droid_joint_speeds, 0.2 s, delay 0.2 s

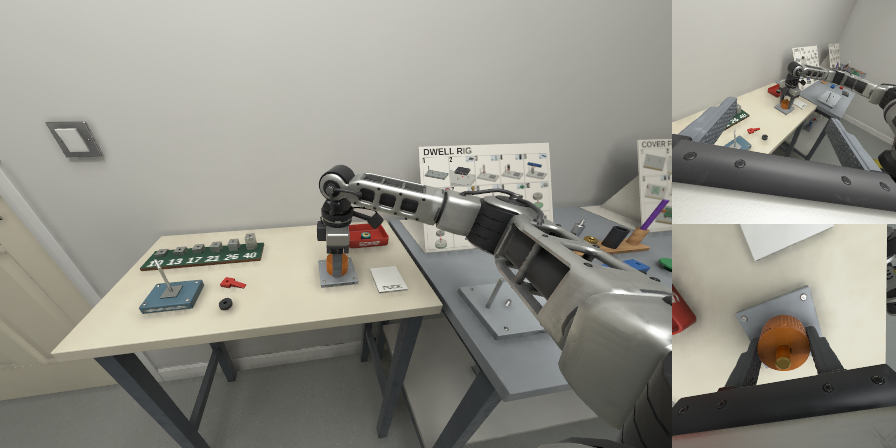R joints 79 44 -76 87 -98 95 158, 502 -235 33, 0 1 -100, -90 43 0, 53. L joints 53 50 3 93 -58 91 -31, 431 265 355, 25 -95 -19, -97 -25 -1, 110. Torso joints 352. Base. Head -27 31. Camera 121 -41 399, 77 -39 -51, -45 -89 0

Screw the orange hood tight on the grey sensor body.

[0.00, -0.01, 0.00, 0.00, 0.00, 0.00, 0.00, 0.38, 0.00, 0.00, 0.00, 0.00, 0.00, 0.00, 0.00, 0.00, 0.000, 0.000, 0.000, 0.00, 0.00, 0.00]
